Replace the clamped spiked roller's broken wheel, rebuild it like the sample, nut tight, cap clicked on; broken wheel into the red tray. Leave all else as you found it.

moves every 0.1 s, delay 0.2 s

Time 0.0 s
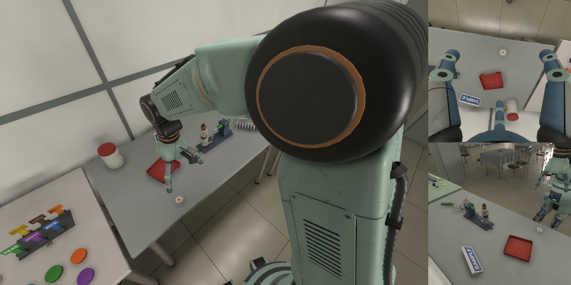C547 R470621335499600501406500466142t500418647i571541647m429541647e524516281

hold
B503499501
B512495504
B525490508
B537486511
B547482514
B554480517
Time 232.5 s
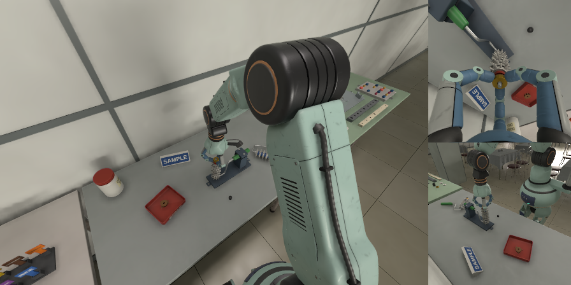C547 R503650364500600500435500424020t500482631i516509632m485509632e528529305

R500499500500558499500i491496495
R500499500500558499500
R500499500501557500500
R500499500501558500500
R500499500500559500500
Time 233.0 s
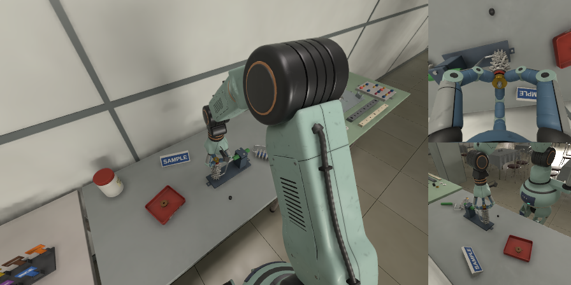C547 R503650364500600500403500522020t500482632i516508632m485509632e528529305

R500499500500558500500
R500499500500557500500
R500499500500558500500
R500500500500558499500
R500499500500559499500
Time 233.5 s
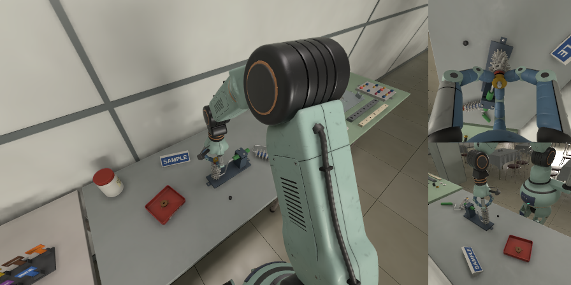C547 R503650364500600500475500597020t500482632i516508632m485509632e528529305

R499499500500559500500
R499499500501558500500
R500499500501558499500
R500500501500558499500
R499500501500557500500i491497495m508494495
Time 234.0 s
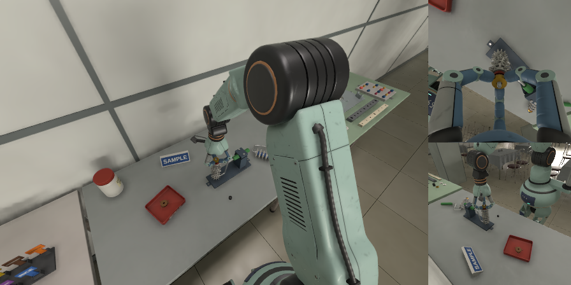C547 R503650364500600500574500568020t500482632i516508632m485509632e528529305

R499499501500558500500
R500499500500558500500
R500500500501558499500
R500500501500554499500
R499499501500533500500
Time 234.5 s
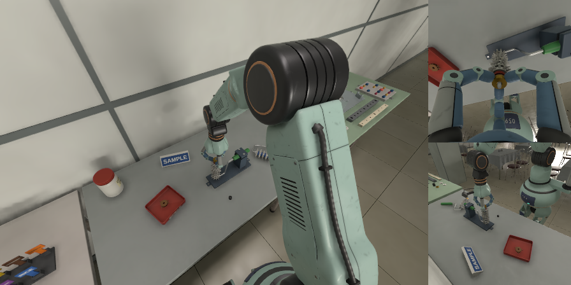C547 R503650364500600500594500466020t500482632i515509632m484508632e528529305

R499499501500512500500
hold
hold
Rt500504498i494496496m507496495
Rt500501500i498499499m503499499
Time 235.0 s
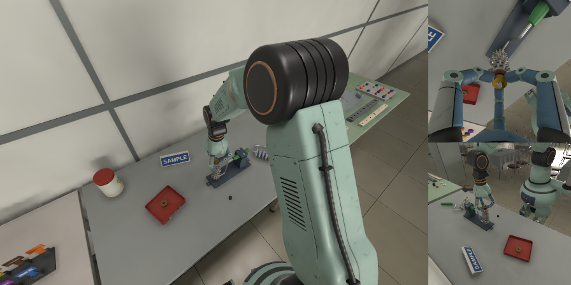C547 R503650364500600500564500424021t500482632i516510632m484509633e528529305

Rt500499500i501500500m499500500
R500500500t500497500i502501500m497501500
Rt500496500i503502500m497501500
R500500500
Rm498501500
Rt500499500i501500500m499501500
R500500500500496500500i501500500
R500500500500476500500m500501500
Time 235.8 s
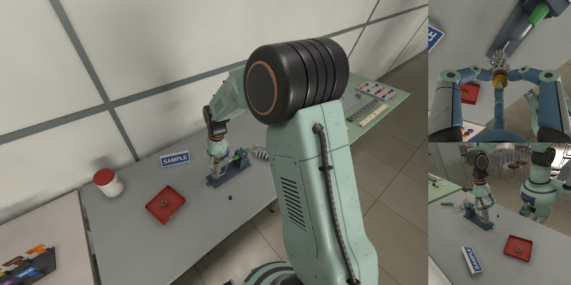C547 R503650364500600500565500424029t500478632i519512633m480510633e528529305

R500500500500455500500i501500500
R500500500500444500500t500499501
R500500500500442501500
R500500500499442501500
R501500500500441500500
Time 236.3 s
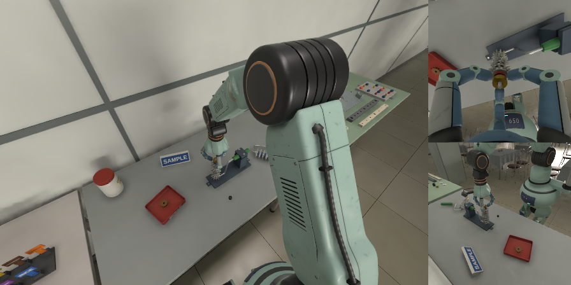C547 R503650364500600500598500481030t500477632i520512633m480511633e528529305

R500500500500442500500
R500500500500443500500
R500500500499441500500
R500500500499442501500
R500500500499442501500
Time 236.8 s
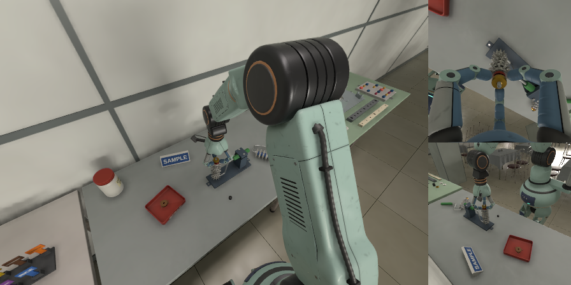C547 R503650364500600500562499578030t500476633i520512633m480511633e528529305

R500500500500442500500
R500500500500442500500
R500500500500441501500
R500500500500442501500
R500500500500442500500
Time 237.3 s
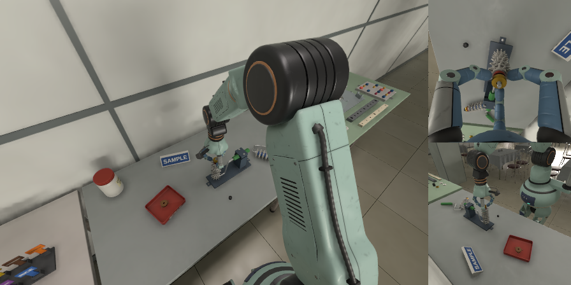C547 R503650364500600500460500592031t500476633i520512633m480511633e528529305

R500500500499442500500
R500500500499443500500
R500500500500442500500
R500500500500441500500
R500500500500443501500
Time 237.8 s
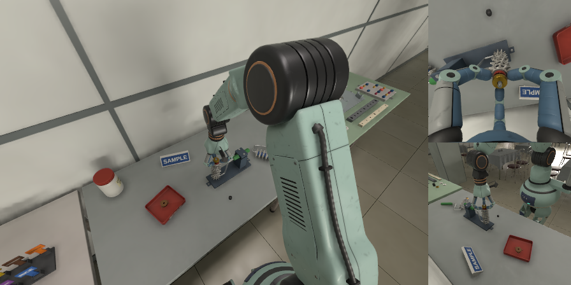C547 R503650364500600500400500507031t500476633i520512633m480511633e528529305

R500500500500443501500
R500500500500442500500
R500500500500442500500t500505500i496498500m505497500
R500500500500441500500
R500500500500446500500t500505500i496498500m505497500
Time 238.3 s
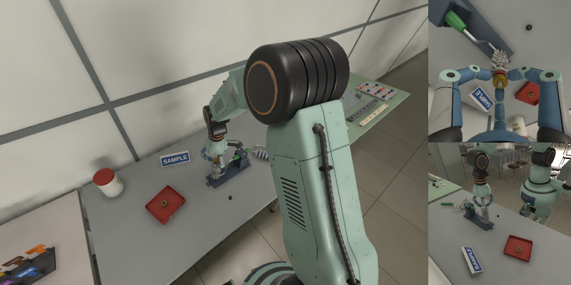C547 R503650364500600500447500415030t500477633i520512633m480511633e528529305

R500500500500466500500t500504500i500499500m501500499
R500500500500488500500t500500499i498499499m503499498
Rt500502497i494496496m507497495
Rt500505496i490494494m511495494
Rt500506496i490494493m511494493
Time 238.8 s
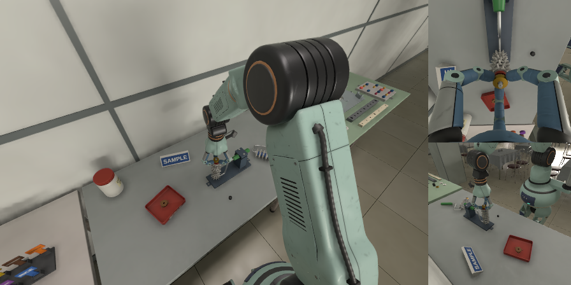C547 R503650364500600500508500400023t500481633i517511633m483509633e528529305

hold
R501499500500504500500t500503498i493496496m507497496
R501499500500524500500
R500499501500546500500
R500500501500556500500t500504498m508496496
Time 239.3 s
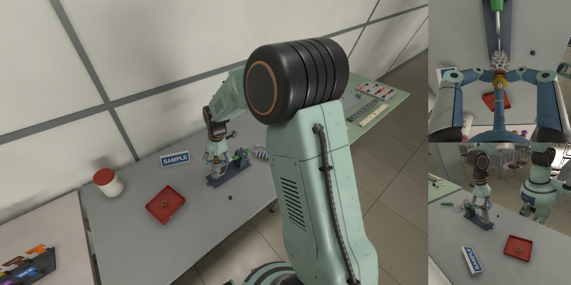C547 R503650364500600500501500400020t500482632i516509632m484508632e528529305

R500500500500557500500t500505497i491496494m509495494
R500499500500559500500t500506497i490495494m509494494
R500499500500558499500
R500500500500557499500i490496494
R500500500500558500500
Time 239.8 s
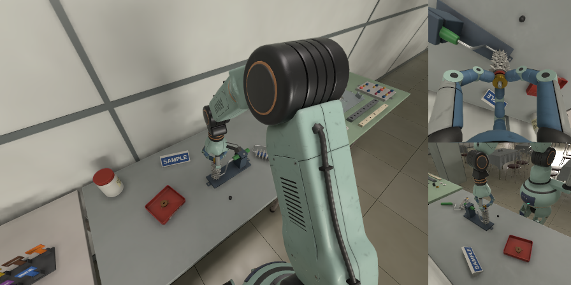C547 R503650364500600500414500449020t500482632i517509632m485509632e528529305

R500499500500558500500
R500499500500558500500
R500500500500558499500
R500499500500559499500
R499499500501558500500
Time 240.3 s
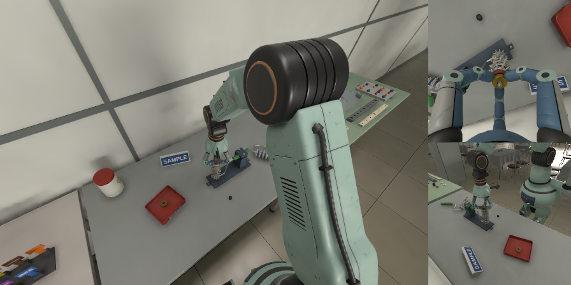C547 R503650364500600500415500552020t500482632i517509632m485508632e528529305

R499499500501558500500
R499499500500558500500
R499500500500559499500i489499494m508492494
R500499500500559499500
R500499500500556500500t500506496i489501495m506488494
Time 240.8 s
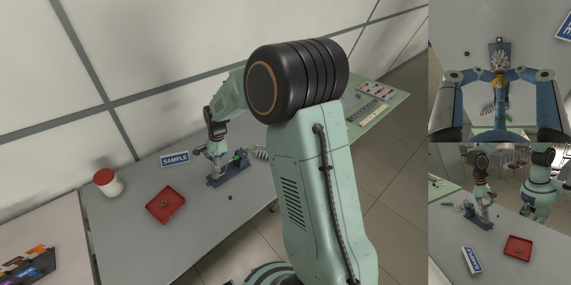C547 R503650364500600500506500600020t500482632i517506632m487511632e528529305

R500500500500542500500
R500500500500493500500i491501497m504486494
hold
hold
Ri493501497m506487493
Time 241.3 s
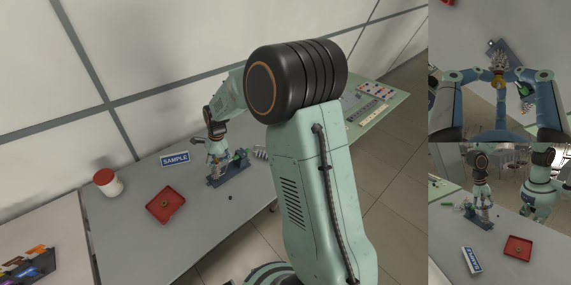C547 R503650364500600500552500586019t500481632i514507631m486511633e528529305

hold
Rt500509495i491499496m509486491
Rt500515490i483494488m517482483
R501500499501501500500t500520485i477491481m524479474
R501500499501507500500
R502500498500513500500i479492482
R502499498500517500500i479492483
R502499498500518500500i478493483m523478474
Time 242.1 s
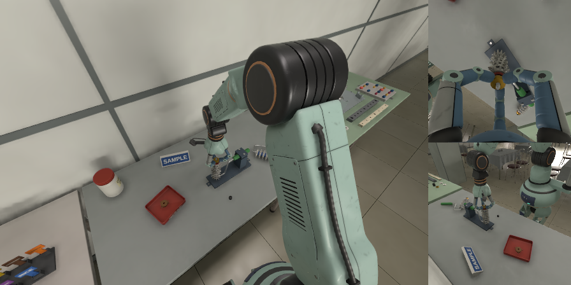C547 R503650364500600501554499584017t500482631i512507630m484510632e528529305

R501499498500518500500
R501499498500517500500i477496483m521476474
R501499499500512500500
Rt500520485i476497483m518474474
R500499499
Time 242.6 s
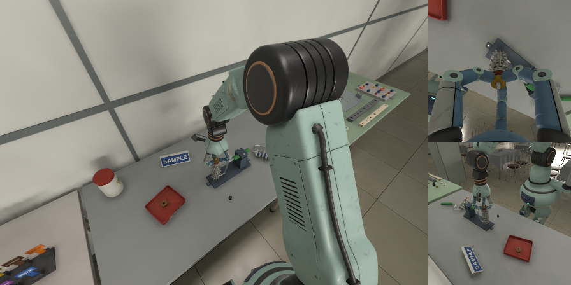C547 R503650364500600500576500565017t500482631i515504630m489512632e528529305

Rt500519485i476498484m517473475
Rt500516488i480496487m515477480
Rt500507496i492498496m508492494
Rt500499500i501499500m500500501
Rt500497500i502501500m498501500
Rt500495500i503502500m495501500
Rt500492500i507506500m489502499
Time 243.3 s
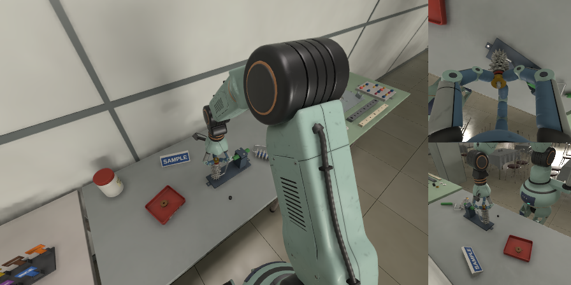C547 R503650364500600500579500561021t500480632i517505631m489514633e528529305

Rt500495501i507508501m488502500
Rt500498500i504506501m492499500
hold
hold
Rm500499500
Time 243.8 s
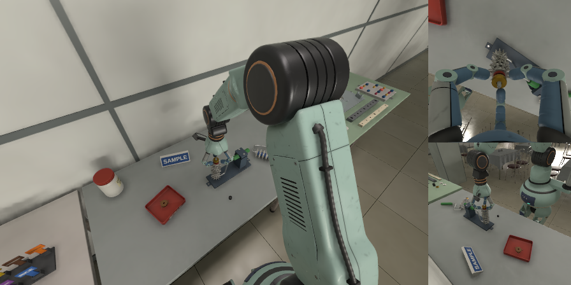C547 R503650364500600500579500561038t500473632i523513632m477515632e528529305

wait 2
R500497500
R500492500
R500484500
R500479499
R502481496
R506486491t500504500i496498500m504498500
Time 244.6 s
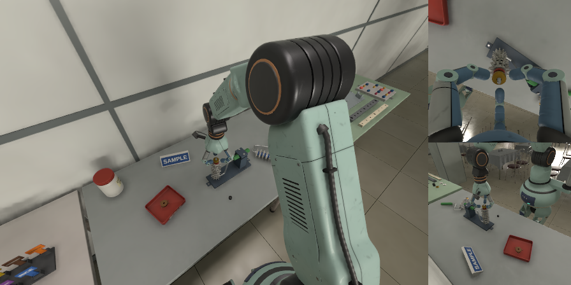C547 R503646364500600500579500561037t500473632i523513632m477514632e529527303

R515500478499500500500
R523513466t500499500i500500501m500499500
R525529462t500504498i493496496m507496496
R523541465500499500500t500502500i499499500m501499500
R519550472500495500500t500506497i491495495m509495495
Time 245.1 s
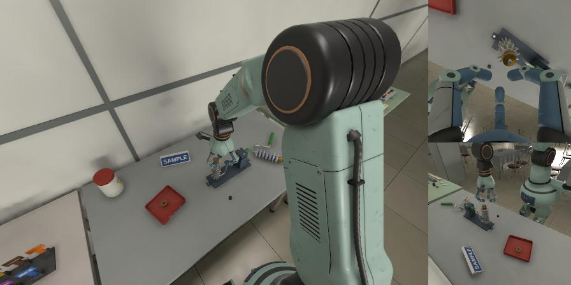C547 R509643355500600500579500561031t500476632i520512632m479512632e532521296

R514554478500490500500t500498501i501501501m499501501
R510553485500487500500t500499502i502502502m498501502
R506548491500487500500
R503540495500489500500t500500501
R501528498500492500500
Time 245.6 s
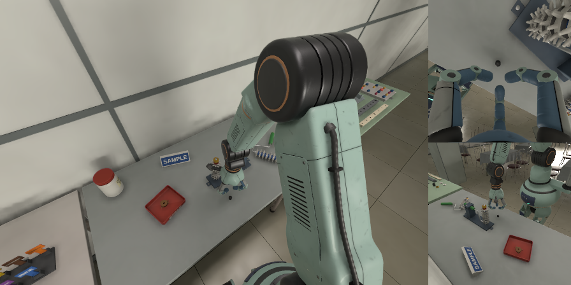C547 R519670341500600500571500571025t500478632i517510631m483510631e531528305

R500516499
R500507500500498500500i501500500
hold
hold
hold
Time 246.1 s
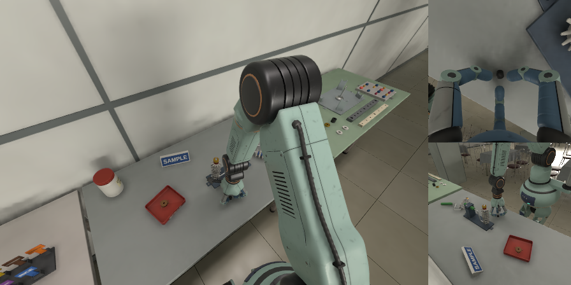C547 R519683339500600500561500579027t500478633i519511632m481511632e528538315

R500503500
R500506500
R500510500
R500511500
R500509500
R499505500
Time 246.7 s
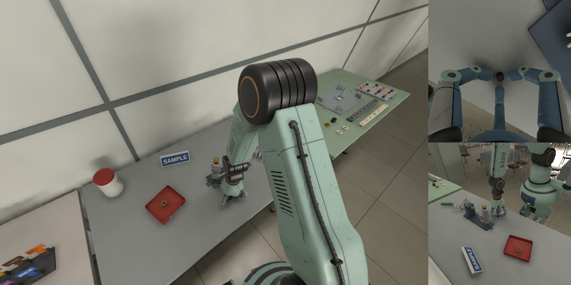C547 R520686339500600499561500579028t500478633i519511632m481511632e527540316

hold
hold
Rt500505500i496498500m504498500
hold
Rm504498500
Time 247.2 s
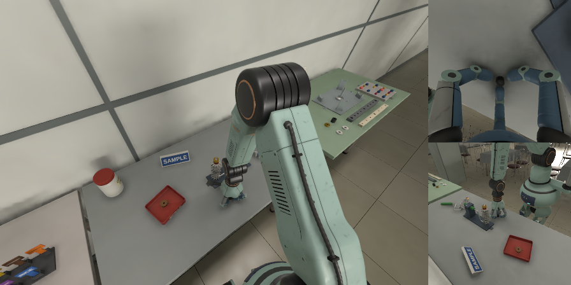C547 R519688339500600500561500579027t500478632i519511632m481511632e527542318

Rt500504500i496498500m504498500
Ri497498500m504498500
Rt500504500i497497500m504498500
Rt500504500i497497500m504497500
Rt500499500i499500500m501499500
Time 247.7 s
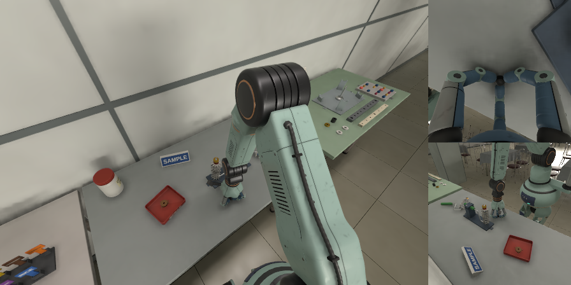C547 R519688339500600499561500579014t500485632i513508632m487508632e527542318

Rt500501498i497498497m503498497
Rt500503496i494497495m506497495
Rt500505496m506497495
Rt500504498
hold
Rm505497497
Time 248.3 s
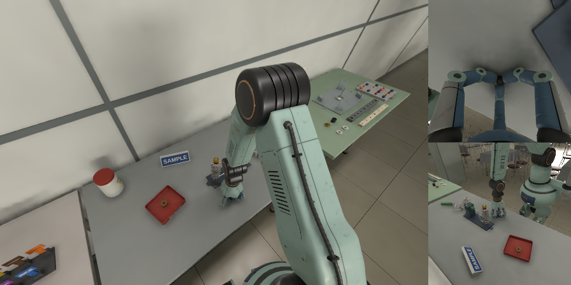C547 R519688339500600499561500579011t500487631i512507631m489506631e527542318

hold
R500499500
R500494500
R500488500
R500479500
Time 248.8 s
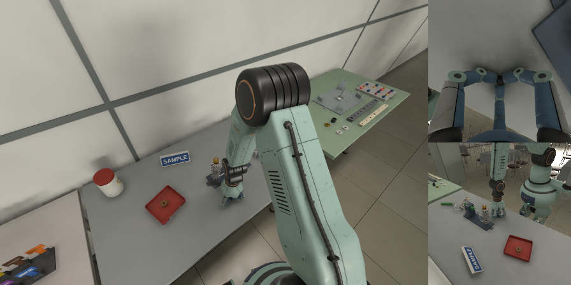C547 R519688339500600500561500579011t500487631i512507631m489506631e527542318

R500470500
R500460501
R499452503
R496448507
R492447511
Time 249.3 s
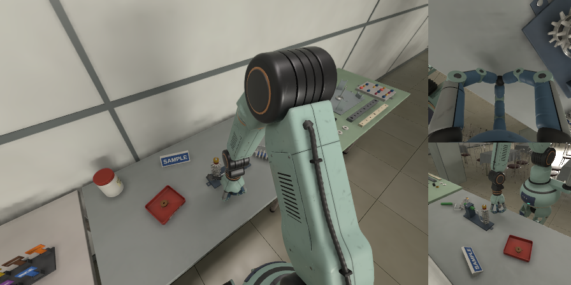C547 R519674339500600500561500579011t500487631i512507631m489506631e530531308

R488449518
R484455525
R479463533
R476472537
R477488534
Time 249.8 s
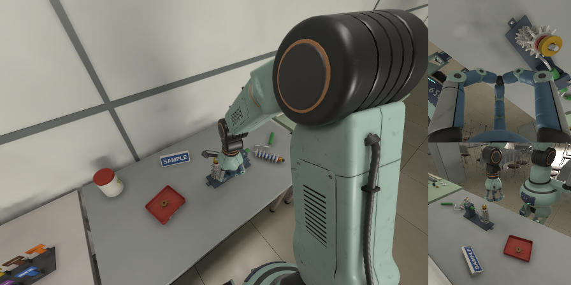C547 R514647347500600500561500579011t500487631i512507631m489506631e534520293

R481501529
R488508518
R495509508
R498506503
R500503501
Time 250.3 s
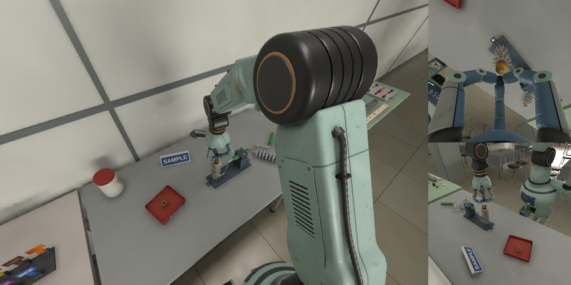C547 R504641363500600499561501579011t500487631i512507631m489506631e530525300

R500501500
hold
hold
R500503500
R500506500
R500506500
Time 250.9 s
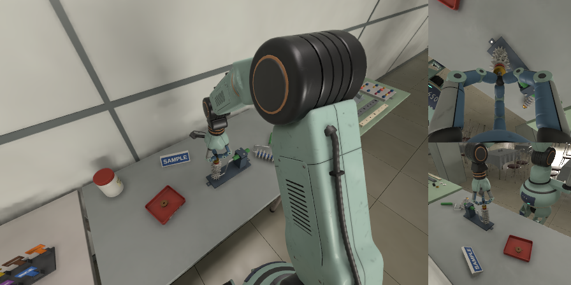C547 R503643364500600499561500579011t500487631i512507631m489506631e529526301

R500505500
R500505500
R500505500i496497498m504498498
Rt500501499i499499499m502499499
Rt500499500i501501500m499500500
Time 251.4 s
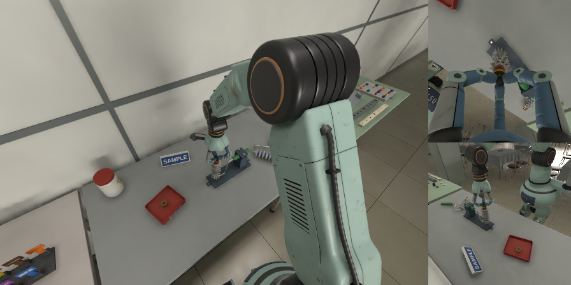C547 R503646364500600499561500579011t500487631i512507631m489506631e529527303

Rt500497500i503502500m497502500
Rt500497500
hold
Rt500498500m498501500
Ri501500501
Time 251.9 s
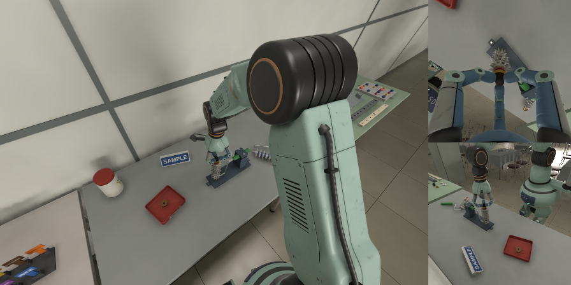C547 R503646364500600500561500579016t500484632i514509631m486508632e528527303

Rt500499501m498501501
Rt500499501
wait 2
R500496500
R500492500
R500490500
R499491500
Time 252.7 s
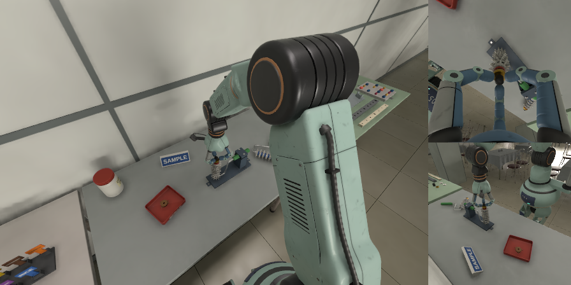C547 R503645364500600500561500579021t500481632i516509632m484509633e529527303

R499494500
hold
hold
Rt500505500i496498500m504498500
hold
Rt500505500i496498500m504498500
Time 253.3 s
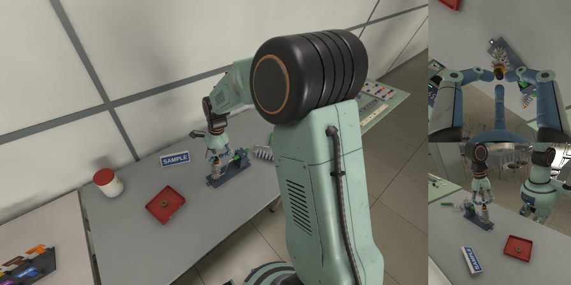C547 R503642364500600500561500579021t500481632i516509632m484509633e529526301

Rt500504500i496498500m504497500
Rt500504500i496498500m504497500
Rt500504500i496498500m505497500
Rt500505500i496498500m505498500
Rt500505500i496498500m505498500
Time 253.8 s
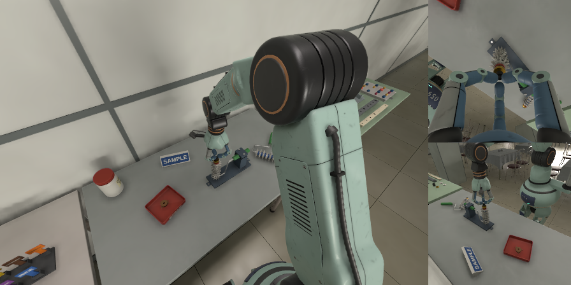C547 R503642364500600500561500579007t500489633i510506632m490506633e529526301

Rt500505500i496497500m504498500
Rt500501499i498499499m502498498
Rt500503497i496497497m505497496
Rt500504497
Rt500504498m505497497
hold
R500503500
R500506500
R500507500
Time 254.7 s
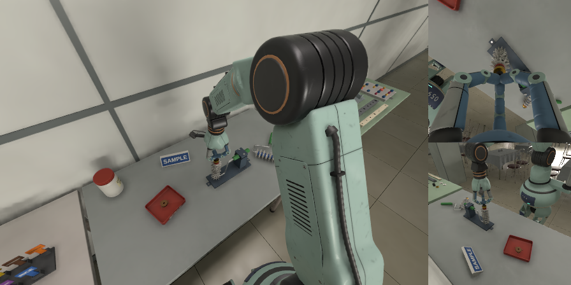C547 R503642364500600499561500579000t500493633i507504633m494504634e529526301

R500509500
R500512500t500510493i487492490m513492489
R500513501t500516488i479488481m521488480
R500516501t500519484i476486475m525485474
R499517501t500518486i477486477m524486476
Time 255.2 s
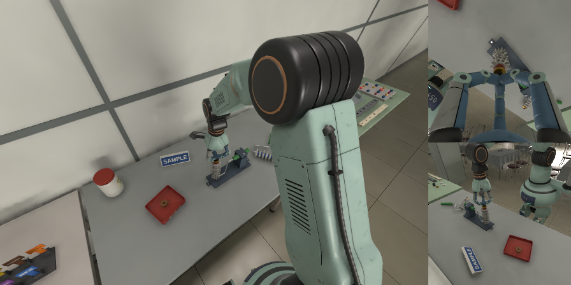C547 R503644364500600500561500579000t500494632i507504632m494504632e529526302

hold
Ri477486478
hold
R500517501
R500516501
R499511501
R499504501
R499493501500500500500
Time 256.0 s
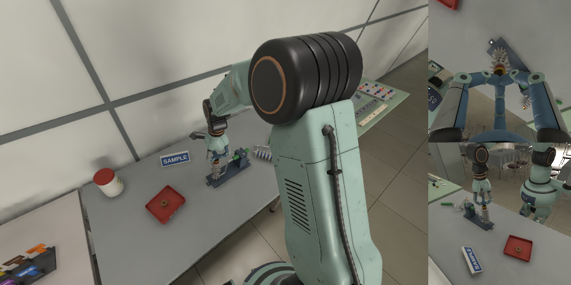C547 R503644365500600500561500579000t500495630i506504630m494504631e529527303

R502481501m523486477
R514473499t500508492i487492486m514492486
R527473498t500488501i506503498m494503498
R534475499t500475503i521512502m479512502
R534477499i522513503m477513502
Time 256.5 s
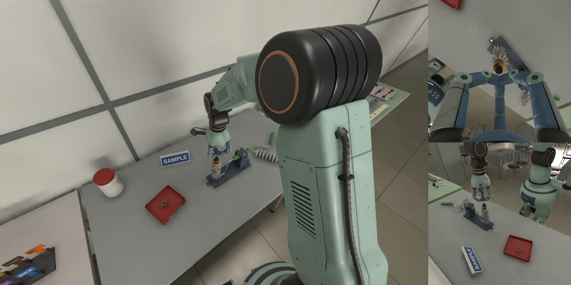C547 R506637364500600500561500579000t500494632i506503632m495503632e531523298

R530478498t500483501m482510503
R525481498i508505501m492505501
R519486499
R513492500
R506496500
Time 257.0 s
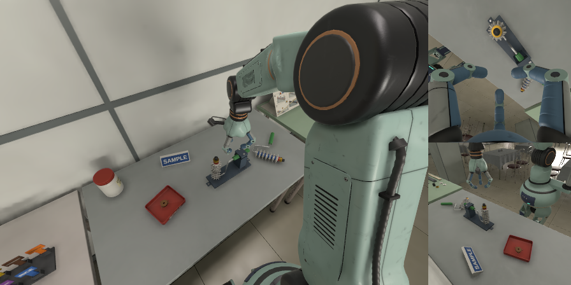C547 R522625363500600500561500579047t500468634i527515634m472516634e539517290

hold
hold
hold
hold
hold
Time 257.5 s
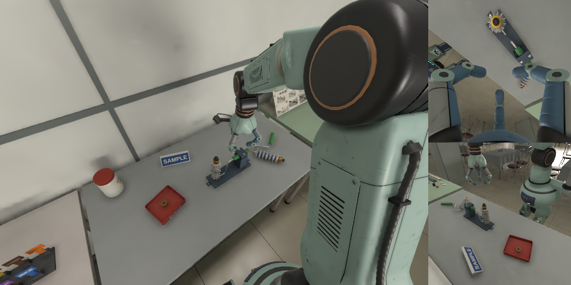C547 R526622363500600500561500579050t500467634i528516634m472516634e540516289

hold
hold
hold
hold
hold
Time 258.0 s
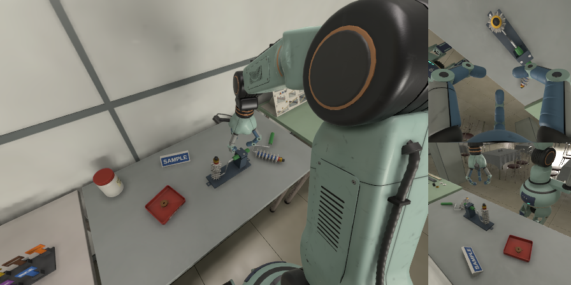C547 R526622363500600500561500579050t500467634i528516634m472516634e540516289

done
